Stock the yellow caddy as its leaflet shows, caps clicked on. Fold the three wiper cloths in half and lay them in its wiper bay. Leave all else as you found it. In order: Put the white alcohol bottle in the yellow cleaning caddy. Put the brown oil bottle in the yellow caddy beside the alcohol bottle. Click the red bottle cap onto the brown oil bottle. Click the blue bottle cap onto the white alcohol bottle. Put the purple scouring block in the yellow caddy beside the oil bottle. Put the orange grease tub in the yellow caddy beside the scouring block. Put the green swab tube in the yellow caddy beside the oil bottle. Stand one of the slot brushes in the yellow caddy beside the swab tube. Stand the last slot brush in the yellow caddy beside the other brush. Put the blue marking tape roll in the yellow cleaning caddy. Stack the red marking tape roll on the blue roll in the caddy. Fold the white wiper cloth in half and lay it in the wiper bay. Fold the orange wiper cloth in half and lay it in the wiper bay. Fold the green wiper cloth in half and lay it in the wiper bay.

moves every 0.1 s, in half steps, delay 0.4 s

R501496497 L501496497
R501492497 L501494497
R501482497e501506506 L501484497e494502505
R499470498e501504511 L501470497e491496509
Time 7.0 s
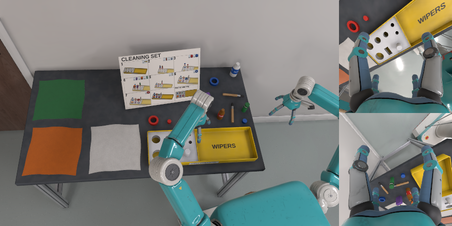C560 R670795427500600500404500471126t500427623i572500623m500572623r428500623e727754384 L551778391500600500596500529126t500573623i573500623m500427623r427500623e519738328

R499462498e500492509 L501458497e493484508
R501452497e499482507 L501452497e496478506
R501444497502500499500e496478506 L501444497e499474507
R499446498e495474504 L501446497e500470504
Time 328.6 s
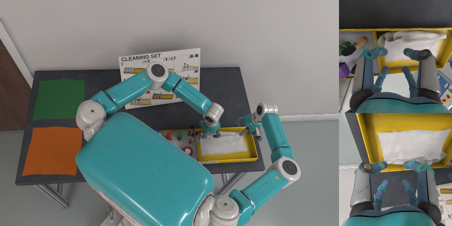C560 R622807404486599504424486564051t500468623i532500623m500532623r468500623e627745330 L576807400513599505564487576050t500532624i532500623m500468623r468500623e507735425

Lr498500500
Lm500499500
hold
R499500498t500501500i499500500m500499500r502500500 L501500497t500498500i498500500m500502500r502500500
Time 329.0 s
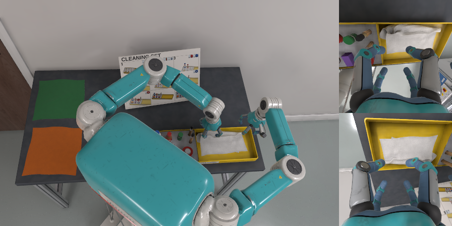C560 R622797401486599499424490565063t500462623i538500623m500538623r462500623e629740330 L575798397514599501564490576062t500538624i538500623m500463623r463500623e505730428

R500510496500498500500t500505499i493500499m500493499r507500499 L501510493500498500500t500499500i499500500m500501500r501500500
R502524490t500503500i497500500m500496500r504500500 L503524488t500496500i496500500m500504500r504500500
R503540483502498499500t500507499i491500498m500490498r510500498 L507540481503498501500t500493498i491500498m500509498r508500498
R504552480504496500500t500515496i480500494m500480494r521500493 L508550476504496500500t500496500i497500500m500503500r503500500
R503558479t500502500i498500500m500498500r503500500 L508556471t500496499i495500499m500505499r505500499
R503558479503496501500t500508498i490500497m500490497r510500497e503524483 L509556473502496499500t500490497i486500496m500514496r514500496
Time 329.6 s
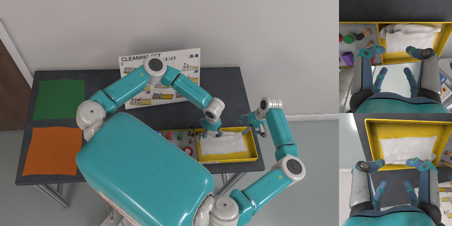C560 R622798401486599499424490564061t500463623i537500623m500537623r464500623e629740330 L575799397514599501563490577062t500538624i538500623m500463623r463500623e505730428

R503558483503496501500t500496502i506500503m500507503r492500503 L507558479503496501500t500499500i499500500m500501500r501500500
R502558486 L505560482503498501500t500493498i490500497m500510497r510500497
R500560491502498499500t500496502 L503562488502498499500t500503501i505500502m500495502r496500502
R498558496i503500501 L501558493t500502501i504500502m500496502r496500502
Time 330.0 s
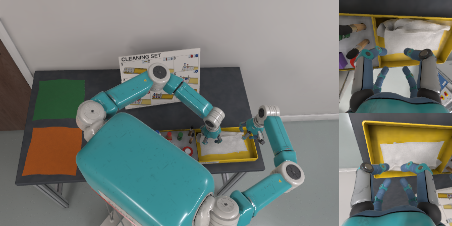C560 R623810397486599500423489562036t500474621i523500620m500523620r478500620e630746326 L577809392513599503562489578051t500532623i532500623m500468623r468500622e509736423

R499546498 L498546496
R499532498 L499534498
R499516498 L500516500
hold
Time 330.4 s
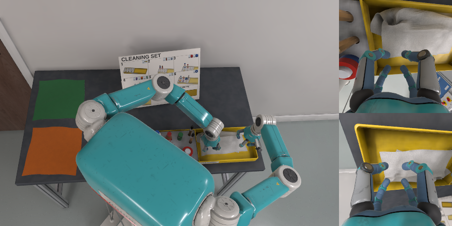C560 R624823394486599501421488560044t500471623i528500623m500528623r472500623e629752324 L578823388513599505560488579037t500526621i524500621m500476621r476500621e512745417

hold
hold
hold
R499502498 L499504498
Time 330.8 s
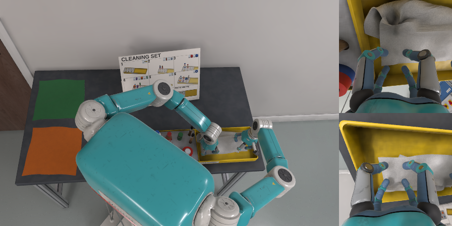C560 R624832394486599501421488560046t500470623i529500623m500529623r471500623e626756325 L579832388513599505560488579045t500529623i529500623m500471623r471500623e512750414

R499508498 L499510498
R499514498 L499512498
R500514500 L499512498
R498512501 L497514499
R497510499 L497512499
hold
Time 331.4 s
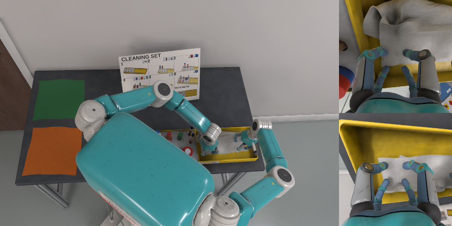C560 R624833394486599501421488560046t500470623i529500623m500529623r471500623e626757325 L578833388513599505560488579045t500529623i529500623m500471623r470500623e512751414

R499508498 Lm500497501
Lm500497502
Rt500498501 Lm500496502
Rt500497501 Li502500500
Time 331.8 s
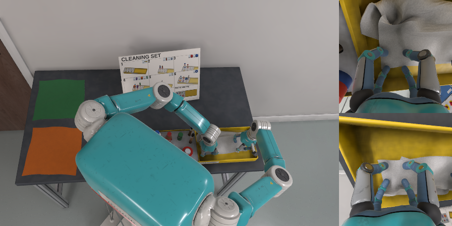C560 R624835394486599501421488560045t500471623i529500623m500529623r471500623e625758326 L578835388513599505560488579044t500529623i529500623m500472622r470500623e512752413

Li502500501m500495502
R497504499r499500501
R497502499t500497502 L499504503i502500501m500494503
Rt500497502
L498504501i503500501m500494503
Rt500497501 L498504501m500493503
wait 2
R498502496t500496501 Lm500492502
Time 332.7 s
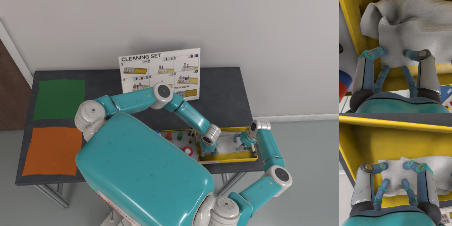C560 R624835395487599501421489560045t500471623i529500623m500529623r470500623e625758326 L578835388513599505560488579044t500529623i529500623m500472622r470500623e512752413

L498504501
hold
Rt500497501 Lm500492502
Li501500500
Lm500491502
hold
L498504501495500498500i500500501
R501502497498502501500t500499500r502500499 L498504501490500498500t500498500i498500500m500497501r502500500
R502502499t500506499i491500498m500491498r510500497 L496506502t500496499i492500498m500507498r508500498
R503502501t500513496i482500494m500482494r519500493 L496506502t500498500i497500500m500503500r503500500
R501502502t500519492i473500487m500473487r527500487 L496504502t500497500i495500499m500506499r505500499
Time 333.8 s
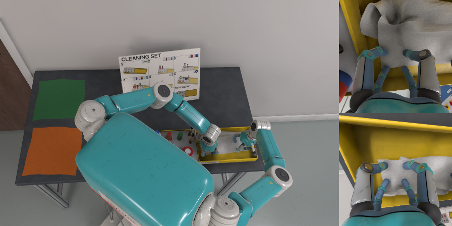C560 R624835395487599501421488560046t500470623i529500623m500529623r470500624e625758326 L579835388513599504560488579045t500529623i531500623m500471623r470500623e512752413

R502500504t500520490i473500485m500473485r527500485 L496502502t500491497i488500496m500513495r513500495
R502498504t500513495i484500492m500484492r516500493 L495502503t500500501i501500501m500500501r501500500
R502496504t500489507i516500510m500515509r484500510 L495502503t500495498i494500498m500507498r507500498
R501498502 Lt500488495i485500493m500516493r516500493
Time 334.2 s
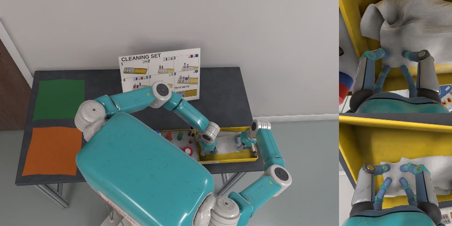C560 R624836395486599500421489561025t500479621i518500620m500518620r483500619e624758327 L578835389514599501560491580039t500527622i524500622m500474622r475500622e511753414

R501498502t500491505i512500507m500511506r488500507 L495500503t500480490i475500486m500525486r526500485
R502500504i505500502r495500502 L495500503t500484492
R504502503t500501500i495500498m500496499r504500499 L496500502t500490496i484500492m500515492r514500493
R503502501t500508497i484500492m500484493r515500493 L496500502
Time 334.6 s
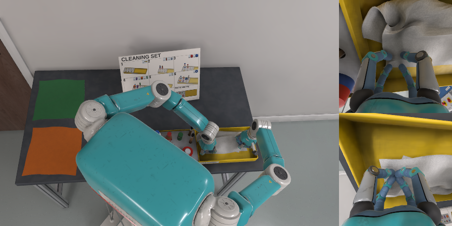C560 R625836396486599501421489561013t500486620i511500619m500512619r489500619e624759328 L577836389514599501560491580025t500521621i517500620m500482620r482500620e510753415

R503502501t500515492i474500485m500475485r524500486 L496500502i483500490m500516490r514500491
R502502504t500517490i475500483m500475483r525500483 L495502503t500492496i481500488m500518488r516500489
R502498504t500510495i485500491m500485491r514500491 L495502503
R502496504t500493506i509500507m500508506r491500507 L495502503i480500488
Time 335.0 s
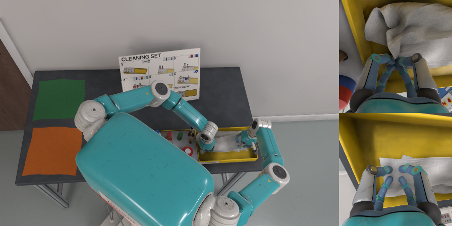C560 R625836396486599501421489561021t500483621i517500622m500518622r484500622e623759329 L577836390514599501560491580001t500507616i509500617m500492617r494500616e509753416

R502498504t500493504i506500505m500505504r494500505 L495502503m500519488r517500489
R502498504t500503499i495500498m500493497r506500498 L493502503t500491495m500519487
R503500501t500500503i500500503m500500503r500500503 L493504503i479500487r517500488
R503500501t500499503i501500503m500501503r499500503 L495504503m500520486r518500487
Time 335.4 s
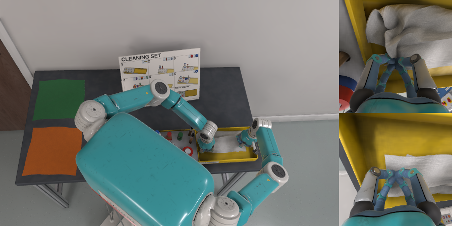C560 R626837397486599501421489561002t500492618i505500617m500507617r495500617e622759330 L576836390514599501560491580001t500506617i509500618m500492618r495500617e509753417

R501500502t500499503i501500503m500500503r500500503 L495504503t500490494i478500486
Rt500502502i497500501m500497501r503500501 L495504503
R502502499i496500500m500495500r503500501
Rt500504501i495500500m500494500r505500502 Li478500485m500521485r519500486
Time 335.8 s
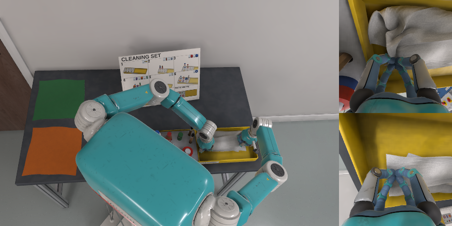C560 R626836398486599501422488561005t500491621i508500621m500510622r493500621e621759331 L575836391514599500560491580001t500506617i509500618m500492619r495500618e508753418

Rt500505500i493500502m500493500r506500502
Rt500506500i492500501m500491501r507500501
Rt500508498i491500498m500489499 Lt500489493
Rt500509496i488500495m500486495r509500496
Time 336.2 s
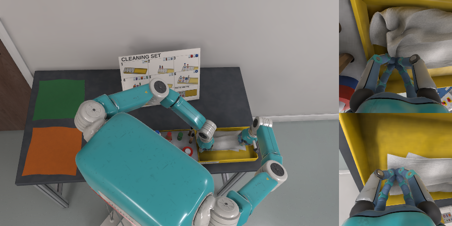C560 R627836398486599501421488561003t500493623i508500624m500509624r494500624e621759331 L575836391515599500560491580000t500506618i509500619m500492619r495500618e508753418

Rt500518489i473500485m500472485r525500486
Rt500525482i462500473m500460473r536500474 Li477500485
Rt500527480i458500468m500457467r540500469
hold
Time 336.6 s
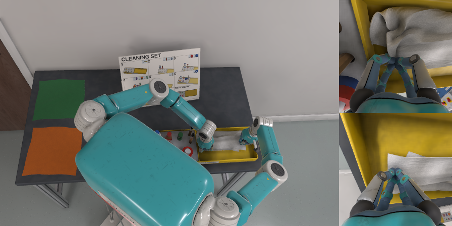C560 R627835399486599501421488561002t500492626i506500628m500508628r496500627e621758331 L575836391515599501560491580000t500506618i509500619m500492619r495500618e508753418

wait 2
R500494496t500525481i461500470m500459469r537500471
R500480496t500518488i472500482m500471481r525500483
R496480495t500502496i498500496m500494493r501500496
R492490493498500501500t500501498i501500495m500499495r497500497
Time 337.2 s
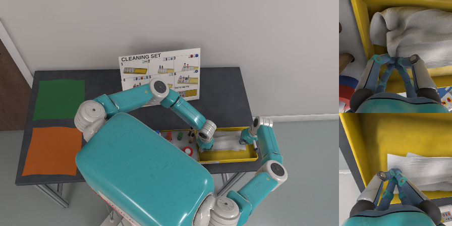C560 R627835399486599501421488561000t500494625i505500627m500506628r497500626e621758331 L575836391515599501560491580000t500506618i509500619m500492619r495500618e508753418

R491498491t500493499i511500498m500509497r490500497
R492498493499502503500t500500499i502500497m500500497r497500498
R492498493t500493499i508500499m500507498r490500499
R492498493t500498500i502500499m500502499r497500500
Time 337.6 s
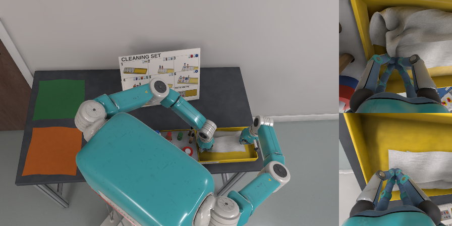C560 R626833398486599501421488561003t500492624i506500627m500508627r495500626e623757330 L575836391514599500560491580000t500506618i509500619m500492619r495500618e508753418

R492498493499502503500t500492500i509500500m500508500r491500500
R492498493t500497500i504500500m500503500r496500500
R492496493t500493500i508500500m500508500r492500500
R491498491500502500500t500497500i503500500m500503500r497500500
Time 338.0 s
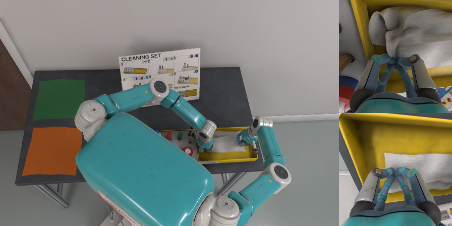C560 R624833396485599500422488562012t500487623i512500623m500512623r488500623e624757329 L575836391514599500560491580000t500506618i509500619m500492619r495500618e508753418

R491498491499502503500t500493500i507500500m500507500r493500500e506496495
R492498493t500497500i503500500m500503500r496500500 Le502498499
R493498495t500494500i507500500m500507500r493500500
R492498493498502501500t500497500i504500500m500504500r496500500
